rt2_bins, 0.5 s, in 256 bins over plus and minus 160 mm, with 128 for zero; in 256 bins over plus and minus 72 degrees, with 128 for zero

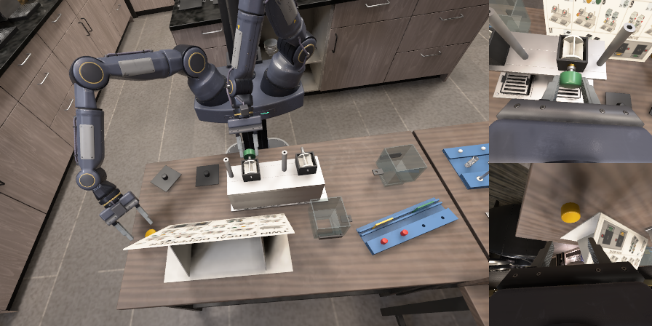R 604 -412 85, 55 45 -71, -64 77 0, 66. L 405 -16 167, 70 1 -71, 0 -100 -1, 41. Base. Camera 896 22 832, -56 -7 -83, 6 99 -13

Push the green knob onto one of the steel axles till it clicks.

0 129 128 127 128 128 128 101 123 128 128 128 128 128 183 129 128 128
